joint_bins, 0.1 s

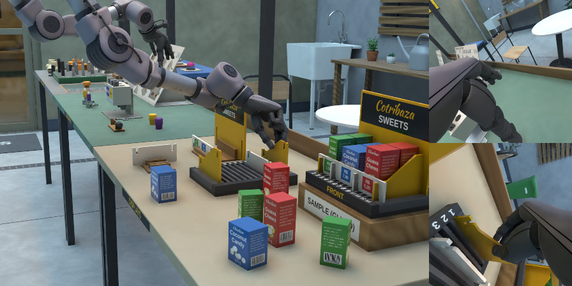R joints 14 21 53 -28 -41 23, 495 -592 94, -17 -55 -82, 96 -30 0, 6, tips 15 37 124, 21 58 126, 5 58 125, -12 42 56, -28 39 51. L joints 32 -13 74 147 64 -139, 687 98 252, 23 -4 -97, -83 -54 -17, 96, tips 15 12 123, 26 -105 124, 5 -106 125, -16 -106 122, -40 -102 103. Torso joints 652. Base. Camera -611 -1487 460, 68 69 -25, 71 -70 1

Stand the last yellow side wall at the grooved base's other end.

118 127 146 133 124 119 42 128 125 128 129 130 129 128 130 129 128 127 131 128 127 130 128 128 128 128 128 128 255 128 128 128 128 128 128 128 128 128 128 128 128 128 128 128 128 128 128 128
